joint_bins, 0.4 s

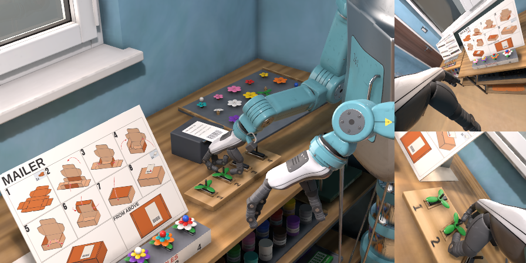R joints 12 12 -34 101 -18 -85 63, 429 -171 29, -6 -1 -100, 87 -48 -5, 19, tips 17 24 107, 17 72 107, 7 44 70. L joints 39 98 -42 129 68 -47 37, 408 387 293, 0 1 -100, -99 12 0, 96, tips 15 12 123, 21 -106 124, 4 -106 125. Torso joints 332. Base. Camera 654 1257 971, -9 -87 -49, -99 13 -4

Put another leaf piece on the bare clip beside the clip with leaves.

127 130 132 149 130 110 121 50 128 128 128 128 124 129 128 128 129 128 128 128 128 128 128 128 255 128 128 128 128 128 128 128 128 128 128 128 128 128
